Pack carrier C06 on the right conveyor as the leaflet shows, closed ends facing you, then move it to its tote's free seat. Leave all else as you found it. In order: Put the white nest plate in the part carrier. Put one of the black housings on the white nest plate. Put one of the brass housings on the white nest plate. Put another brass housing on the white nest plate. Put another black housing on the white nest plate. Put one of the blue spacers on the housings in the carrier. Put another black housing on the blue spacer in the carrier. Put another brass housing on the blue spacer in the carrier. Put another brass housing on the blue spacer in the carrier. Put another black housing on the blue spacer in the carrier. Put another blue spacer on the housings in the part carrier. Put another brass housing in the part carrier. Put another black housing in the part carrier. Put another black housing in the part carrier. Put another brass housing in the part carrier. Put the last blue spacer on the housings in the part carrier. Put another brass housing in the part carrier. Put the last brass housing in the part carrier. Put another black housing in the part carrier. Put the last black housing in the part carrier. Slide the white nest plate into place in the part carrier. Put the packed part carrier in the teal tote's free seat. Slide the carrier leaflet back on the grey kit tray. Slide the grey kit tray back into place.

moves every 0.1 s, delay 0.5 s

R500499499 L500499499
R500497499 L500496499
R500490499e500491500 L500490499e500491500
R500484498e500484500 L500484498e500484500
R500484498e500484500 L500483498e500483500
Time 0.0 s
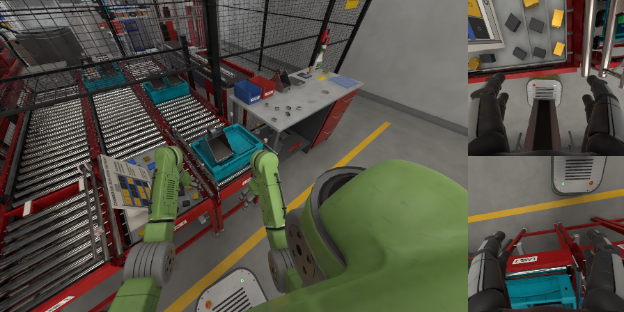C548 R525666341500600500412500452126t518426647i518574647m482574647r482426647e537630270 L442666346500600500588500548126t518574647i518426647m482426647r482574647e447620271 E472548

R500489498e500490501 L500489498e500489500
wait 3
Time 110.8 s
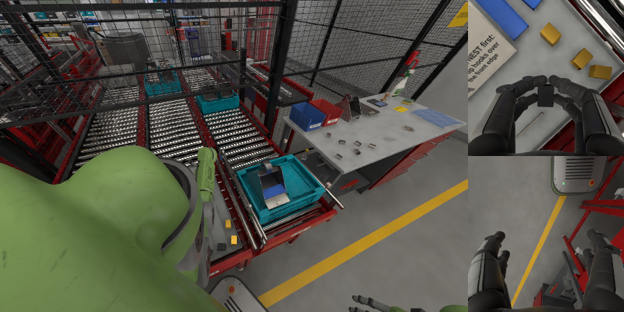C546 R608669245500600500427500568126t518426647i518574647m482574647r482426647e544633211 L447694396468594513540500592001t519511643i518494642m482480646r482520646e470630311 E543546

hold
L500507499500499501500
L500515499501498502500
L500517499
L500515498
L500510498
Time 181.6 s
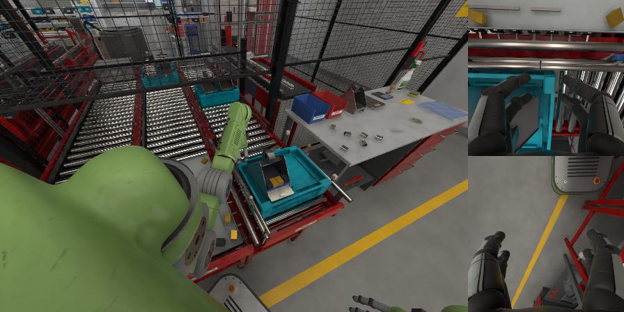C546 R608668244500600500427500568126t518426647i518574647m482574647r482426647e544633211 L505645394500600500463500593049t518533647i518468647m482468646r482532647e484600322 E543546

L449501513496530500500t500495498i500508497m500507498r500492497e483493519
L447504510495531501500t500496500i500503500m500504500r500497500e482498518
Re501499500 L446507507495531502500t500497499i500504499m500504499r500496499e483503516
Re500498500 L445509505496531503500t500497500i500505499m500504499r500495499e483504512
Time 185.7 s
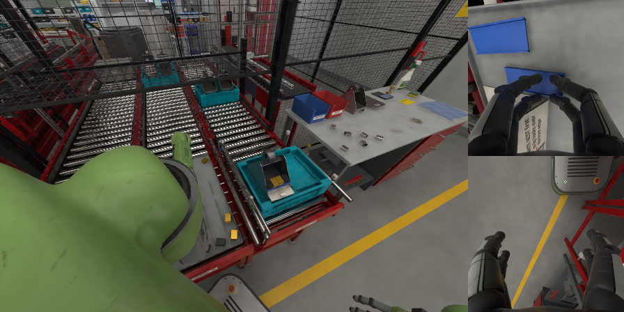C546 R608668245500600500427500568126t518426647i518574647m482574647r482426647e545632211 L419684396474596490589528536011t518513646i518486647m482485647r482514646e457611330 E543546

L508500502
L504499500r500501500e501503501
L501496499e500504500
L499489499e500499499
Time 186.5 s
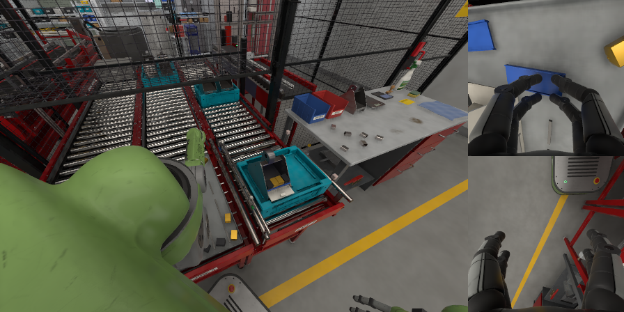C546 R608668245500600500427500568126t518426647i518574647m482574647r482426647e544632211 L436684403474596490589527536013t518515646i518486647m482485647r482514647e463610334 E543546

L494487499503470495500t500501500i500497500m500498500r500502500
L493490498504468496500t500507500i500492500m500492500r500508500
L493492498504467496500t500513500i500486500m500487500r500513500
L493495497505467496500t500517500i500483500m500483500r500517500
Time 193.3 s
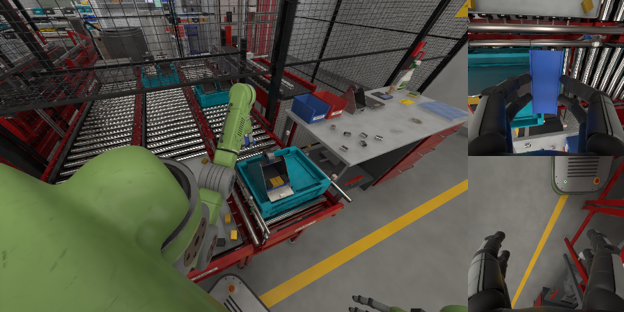C546 R608669244500600500427500568126t518426647i518574647m482574647r482426647e544633211 L513622400505598517464486592044t518529646i518469646m482469646r482529646e488598325 E543546

L537497468499500498500
L523507462498500498500
L508518457
L497525454498500499500
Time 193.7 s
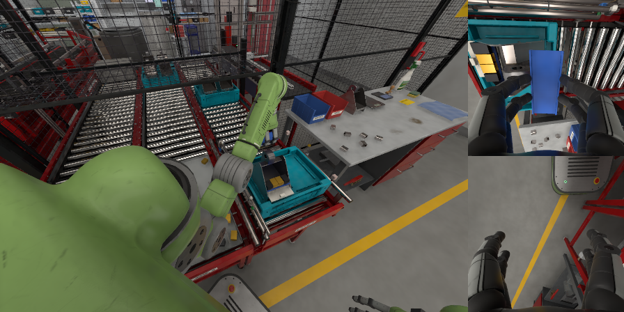C546 R607669244500600500427500568126t518426647i518574647m482574647r482426647e544633210 L537613395506598517464486592044t518529646i518469646m482469646r482529646e500590327 E543546

L492529457497500499500
L490531462497500499500
L491531473497500499500
L493529483
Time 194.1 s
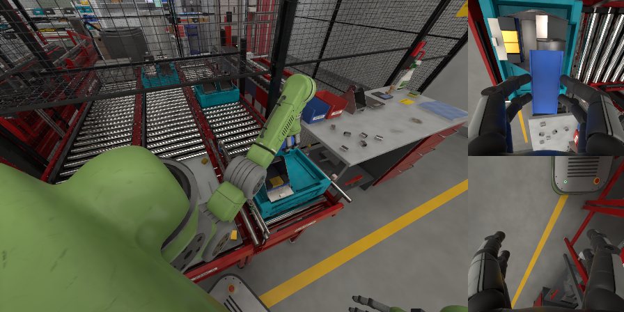C546 R607669244500600500427500568126t518426647i518574647m482574647r482426647e543633210 L554612382508598516463488592044t518529646i518469646m482469646r482529646e506590321 E543546

L496522492
L497515498
L498508500499500500500
hold
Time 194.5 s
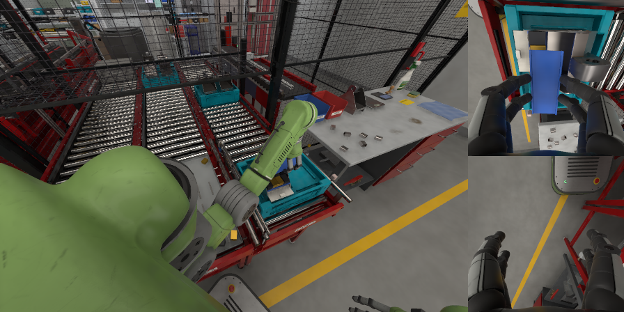C545 R608669245500600500427500568126t518426647i518574647m482574647r482426647e544633211 L552624363510598514463490592044t518529646i518469646m482469646r482529646e500602307 E543546

hold
hold
L499500499
hold
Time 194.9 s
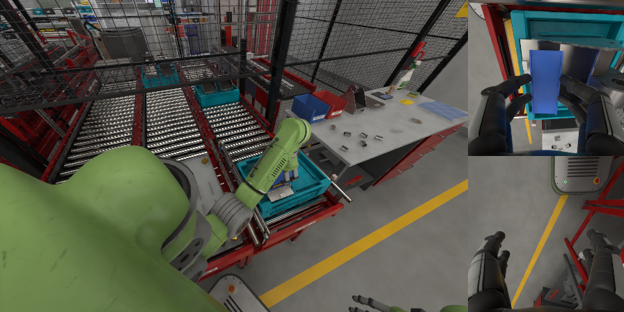C546 R608669245500600500427500568126t518426647i518574647m482574647r482426647e544633211 L551634359510599512463492593044t518529646i518469646m482469646r482529646e497611304 E543546

hold
hold
hold
hold
L498499500
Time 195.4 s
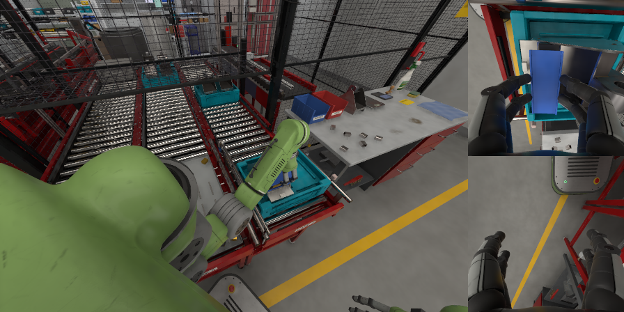C545 R608669245500600500427500568126t518426647i518574647m482574647r482426647e544633211 L551635359510599512463493593044t518529646i518469646m482469646r482529646e497611304 E543546

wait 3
L498505501500499501500
L496509502499498501500
L496508502
L498506501e498502499
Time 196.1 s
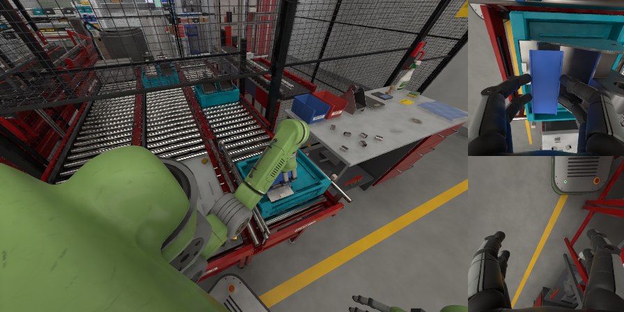C545 R608669245500600500427500568126t518426647i518574647m482574647r482426647e544633211 L550635359510599512463493593044t518529646i518469646m482469646r482529646e497611304 E543546

L498502500e498499498
Le498498498
L497500498
L497500498500500501500
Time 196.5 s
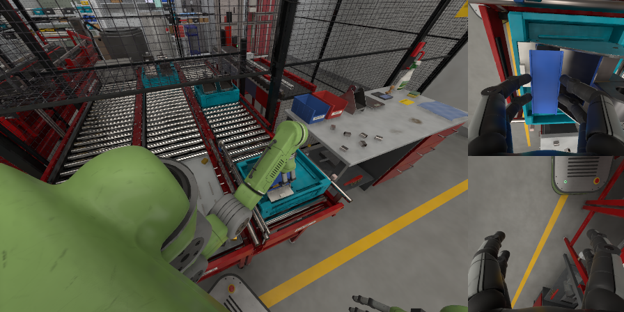C545 R608669245500600500427500568126t518426647i518574647m482574647r482426647e544633211 L550637360509599511462493592044t518529646i518469646m482469646r482529646e497612304 E543546

L497501499499500502500
L498501500498500504500
L498501500498499505500
L498502500498499505500
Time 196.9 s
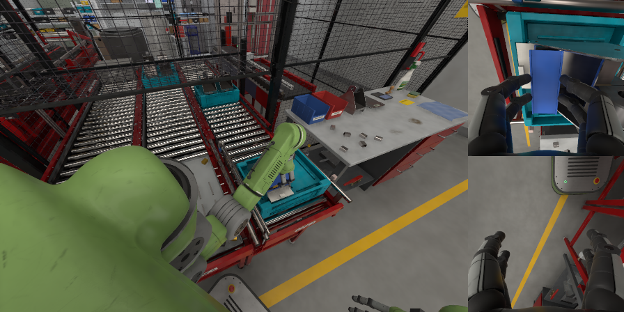C545 R608669245500600500427500568126t518426647i518574647m482574647r482426647e544634211 L549640360509599511462493592044t518529646i518469646m482469646r482529646e496613304 E543546

L498503500498499505500
L498503500498499505500
Re501501500 L498503500e504492502
L498504500500500502500
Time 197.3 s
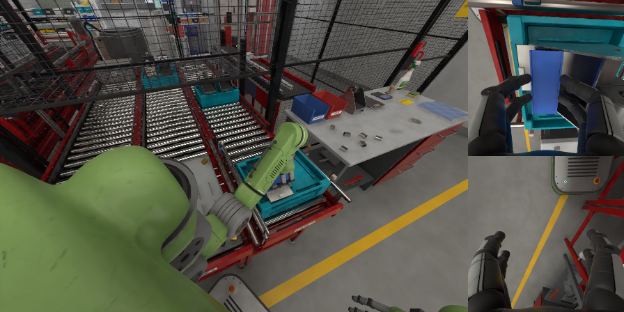C546 R607670245500600500427500568126t518426647i518574647m482574647r482426647e543634211 L548640360505599509462494592044t518529647i518469646m482468646r482529646e496611304 E543546

L498507501
L498509501
L498507501
L498505500
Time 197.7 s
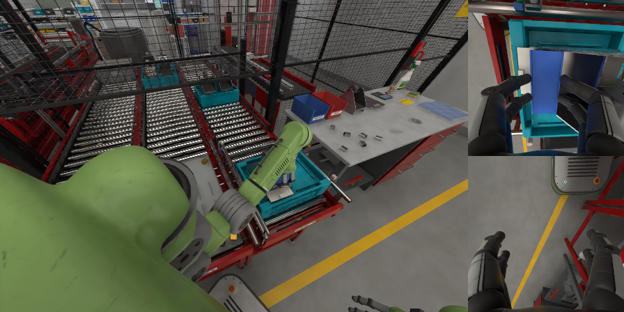C546 R607670244500600500427500568126t518426647i518574647m482574647r482426647e543634211 L549642360498600506462494592044t518529647i518469646m482468646r482529646e499608305 E543546

L498503500
L498502499
L498501500
L498501500499500500500
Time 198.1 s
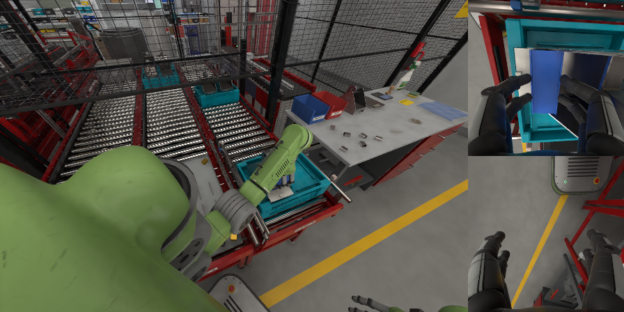C545 R607670245500600500427500568126t518426647i518574647m482574647r482426647e544634211 L549644360497600506462493592044t518529647i518469646m482468646r482529646e499608306 E543546

L497501501497500499500
L497502501495499498500t500492499i500511498m500511498r500491499
Lt500498500i500504500m500504500r500497500
L498501500499500499500t500501500i500499500m500499500r500501500
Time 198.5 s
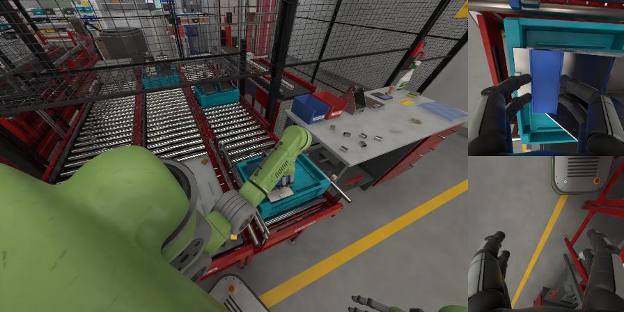C545 R607670245500600500427500568126t518426647i518574647m482574647r482426647e544634211 L549646361497600506462493592044t518529647i518469646m482469646r482529646e499609306 E543546

hold
Lt500502500i500498500m500498500r500502500
Lt500502500i500498500m500498500r500502500
Lt500503500i500497500m500497500r500503500
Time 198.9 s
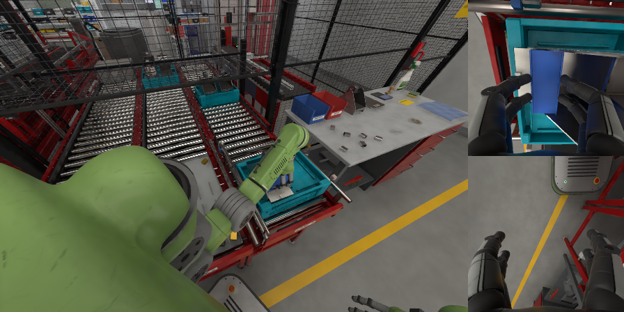C545 R607670245500600500427500568126t518426647i518574647m482574647r482426647e544634211 L549646361498600501461498592044t518529647i518469646m482469646r482529646e499609307 E543546

L499499499i500498500m500498500
Li500499500m500500499
Li500501500m500501500r500501500
L499497499r500501500
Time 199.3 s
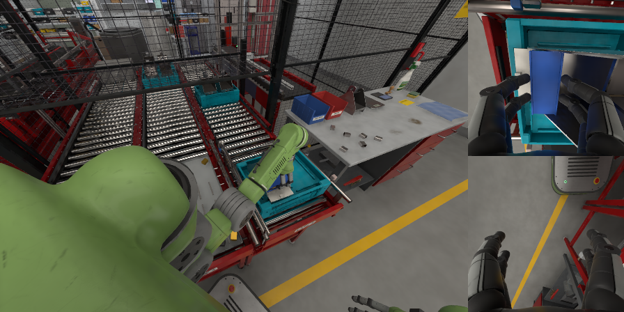C545 R608670245500600500427500568126t518426647i518574647m482574647r482426647e544634211 L549646361499600501462499592048t518531647i518467646m482467647r482530646e499609308 E543546

L499489499
L500481498
L505477497
L509478497
L509484497500501500500
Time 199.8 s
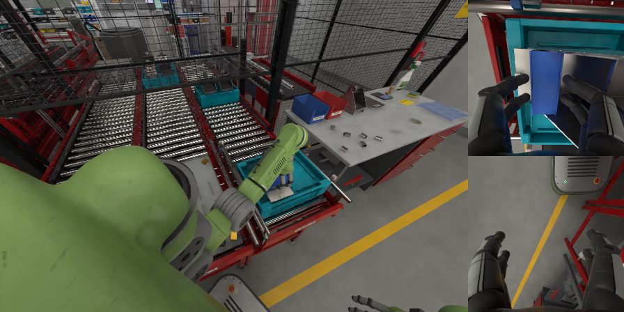C546 R608670245500600500427500568126t518426647i518574647m482574647r482426647e544634211 L549646361499600501462499592053t518534647i518465646m482465646r482533646e499609307 E543546

L506490498
L503495499
hold
hold
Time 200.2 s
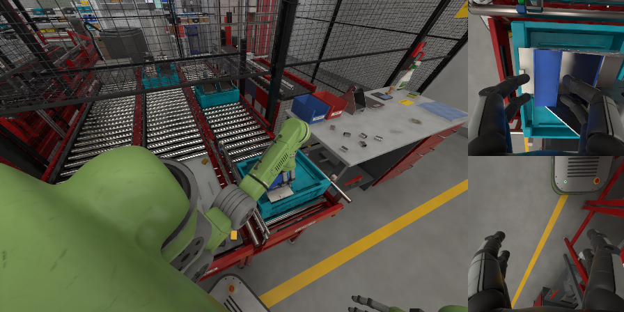C546 R608670245500600500427500568126t518426647i518574647m482574647r482426647e544634211 L549641361499600501461499592052t518534647i518466646m482465647r482534646e500604308 E543546

hold
hold
L502494503500493499500t500498500i500502500m500502500r500498500
L506489507499486499500t500494499i500508499m500508499r500493499
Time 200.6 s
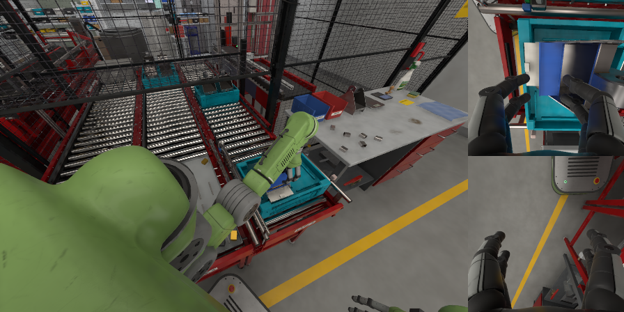C545 R607670245500600500427500568126t518426647i518574647m482574647r482426647e544634211 L553635360499600501462499593052t518534647i518466646m482465647r482534646e502599308 E543546

L509486512498479499500t500498500i500502500m500502500r500499500
L511484515498473498500t500495499i500507499m500507499r500493499
L513482516498469498500t500502501i500498501m500498501r500502501
L513481517498468497500t500502500
L510481518499467497500
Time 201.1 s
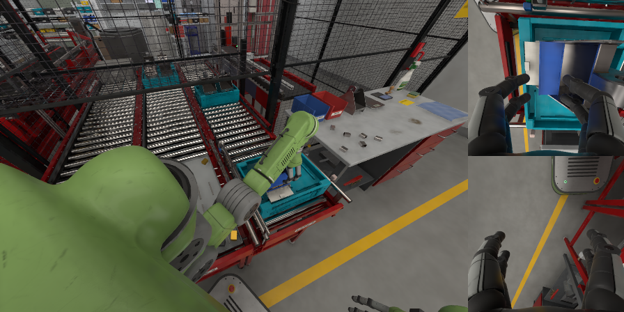C545 R608670245500600500427500568126t518426647i518574647m482574647r482426647e544634211 L553634361499600501458499591052t518534647i518466646m482466647r482534646e503599309 E543546

L506483518499467497500i500498500
L500485518500468497500
L493487520500467497500
L484490521500467497500
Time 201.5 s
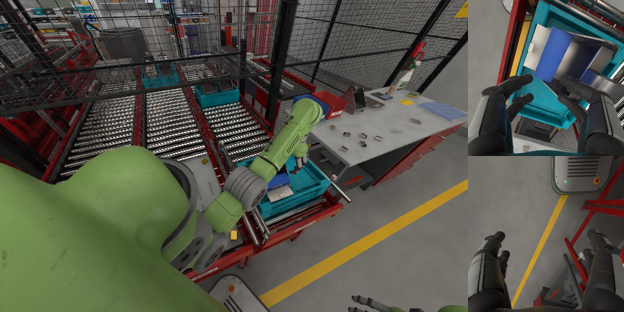C546 R607670245500600500427500568126t518426647i518574647m482574647r482426647e544634211 L558627367501600498427502568041t518529646i518472646m482471646r482529646e508592316 E543546

L477492522501467498500
L468495522501467498500
L460497523500467499500
L452500524500468499500
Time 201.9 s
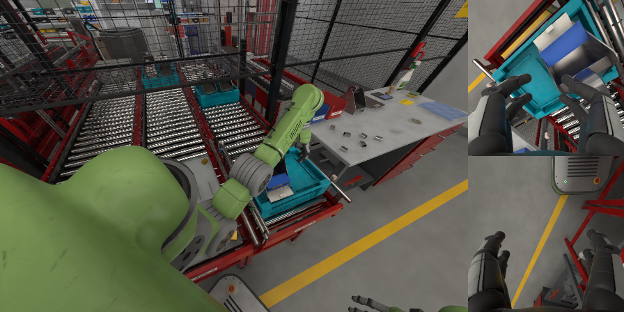C546 R607670244500600500427500568126t518426647i518574647m482574647r482426647e544634211 L562620375506600498403507524048t518532647i518468647m482468647r482532647e511587323 E543546

L446502524501469500500
L443505522500471500500
L443508519500472500500
L443513514500473501500
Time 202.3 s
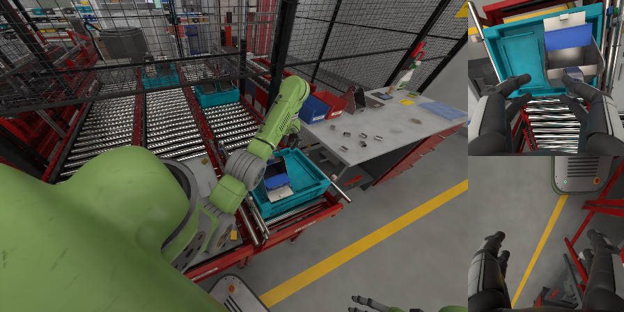C546 R607670244500600500427500568126t518426647i518574647m482574647r482426647e544634210 L552617385510599502404510474048t518532647i518468647m482468647r482532647e506588327 E543546

L443518509499473502500
L444523502499474501500
L447528495499477501500
L452533487498480502500
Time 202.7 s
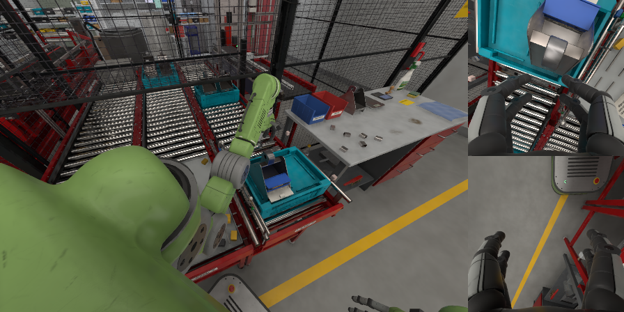C546 R607670244500600500427500568126t518426647i518574647m482574647r482426647e544634210 L530618396509599506427511432048t518532647i518468647m482468647r482532647e495590330 E543546

L457537480497482502500
L463540474497485501500
L467542470497488501500
L470544468497490501500
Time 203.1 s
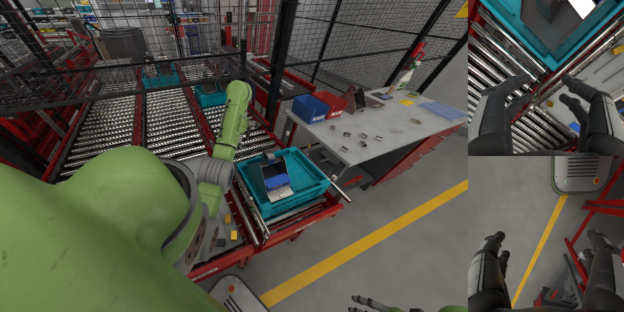C546 R608670244500600500427500568126t518426647i518574647m482574647r482426647e544634210 L504626401505599508461510408048t518532647i518468647m482468647r482532647e484598329 E543546

L473544469497490501500
L475543473497491501500
L478542477497493500500
L484538482498495500500
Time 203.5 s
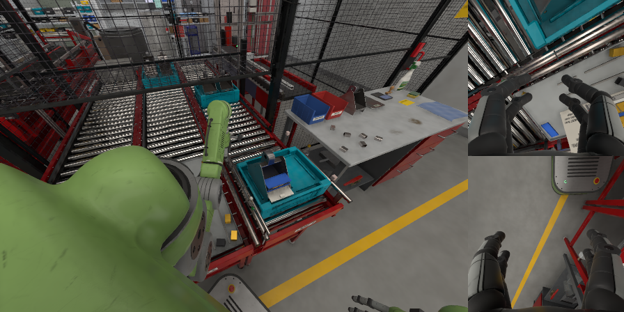C546 R608670244500600500427500568126t518426647i518574647m482574647r482426647e544634211 L485642393502600506488506401048t518532647i518468647m482468647r482532647e476612320 E543546

L490531488499496500500
L495522493
L498515497
L499507499
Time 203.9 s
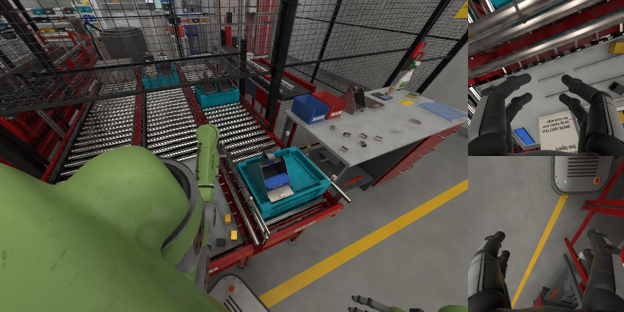C545 R608670245500600500427500568126t518426647i518574647m482574647r482426647e544634211 L473662380501600502503502400048t518532647i518468647m482468647r482532647e472627307 E543546

L500502499
L500499499
hold
hold
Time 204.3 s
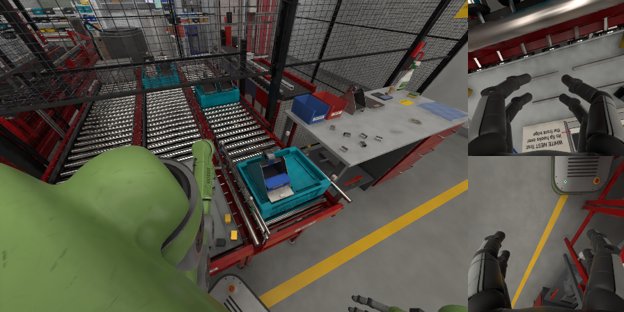C546 R608670245500600500427500568126t518426647i518574647m482574647r482426647e544634211 L468676375501600500509500400048t518532647i518468647m482468647r482532647e470636301 E543546

hold
R500498499 L500497499
R500492499e500493500 L500492499e500492500
R499485499e500485500 L500485499e500485500
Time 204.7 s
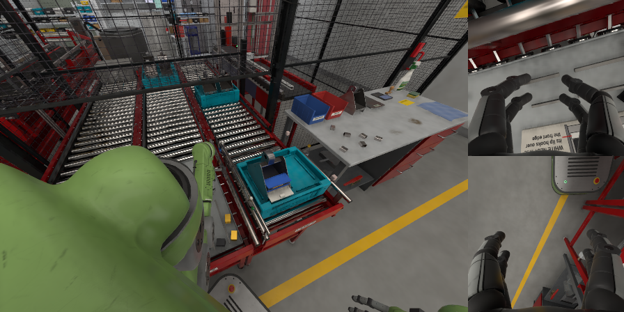C546 R608670245500600500427500568126t518426647i518574647m482574647r482426647e544634211 L468678375501600500509500400048t518532647i518468647m482468647r482532647e470637301 E543546

R499478499e500479500 L499478499e500480501
R499474499e500475500 L499474498e500477501
R500475499e500475500 L500475499e500476501
R500478499e501478500 L500477499e500478501
R500478499e501479500 L500478499e500479501
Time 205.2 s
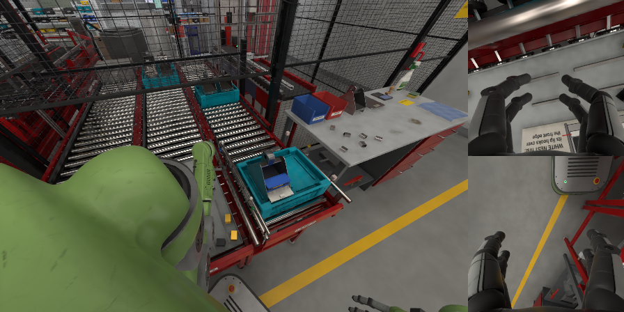C546 R608669245500600500427500568126t518426647i518574647m482574647r482426647e544634211 L468678375501600500509500400048t518532647i518468647m482468647r482532647e470637301 E543546

R500479499e500480500 L500479499e500479500
R500480499e500480500 L500479499e500479500
R500480499e500480500 L499479499e500479500
R499482498e500482500 L499482499e500481500
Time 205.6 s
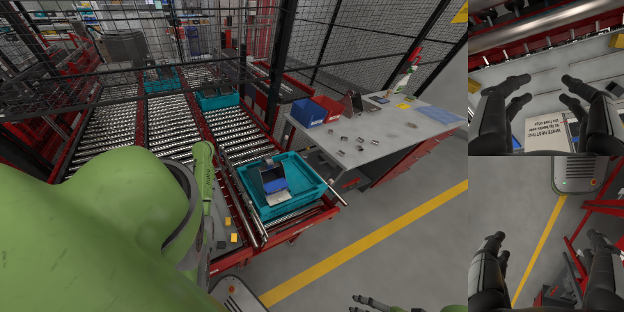C545 R608668245500600500427500568126t518426647i518574647m482574647r482426647e544633211 L468677375501600500509500400048t518532647i518468647m482468647r482532647e470637301 E543546

R499488498e499488500 L499489498e500486499
R500496499e500495500 L500496498e500494499
hold
hold
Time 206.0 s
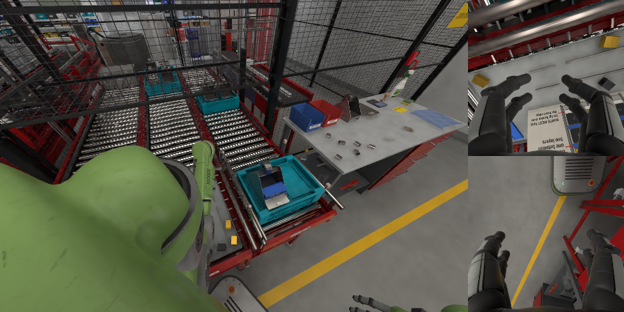C546 R608668245500600500427500568126t518426647i518574647m482574647r482426647e544633211 L468677375501600500509500400048t518532647i518468647m482468647r482532647e470637301 E543546

hold
hold
B497495500
B491484500
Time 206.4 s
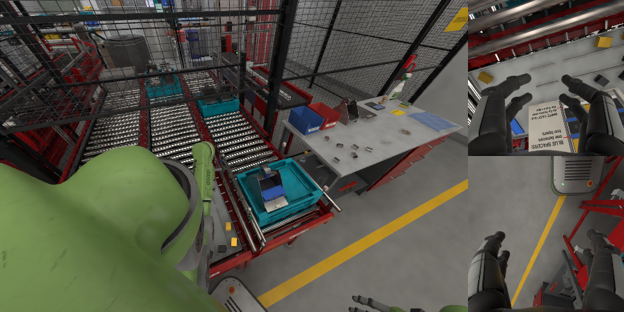C545 R608669245500600500427500568126t518426647i518574647m482574647r482426647e545634211 L468678375501600500509500400048t518532647i518468647m482468647r482532647e471637301 E543546

B484471500
B479461500
B475453499
B472450499
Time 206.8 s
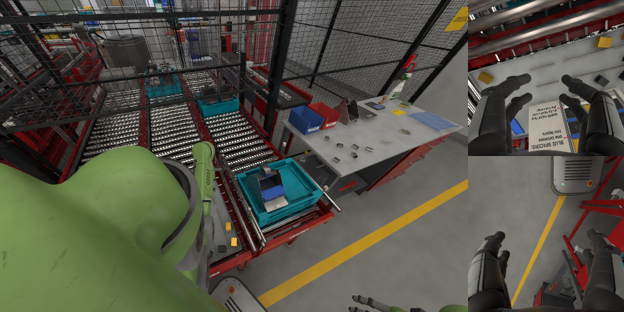C546 R608669245500600500427500568126t518426647i518574647m482574647r482426647e544634211 L468678374501600500509500400048t518532647i518468647m482468647r482532647e470637300 E543546

B472450499
B475455500
B480463500
B486474500
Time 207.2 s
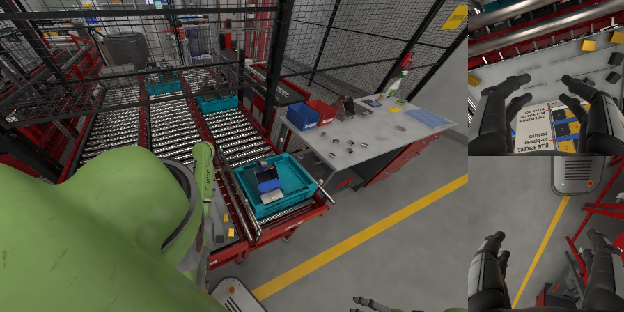C546 R608669243500600500427500568126t518426647i518574647m482574647r482426647e544634211 L468678373501600500509500400048t518532647i518468647m482468647r482532647e470636300 E543546

B493487500
hold
hold
hold
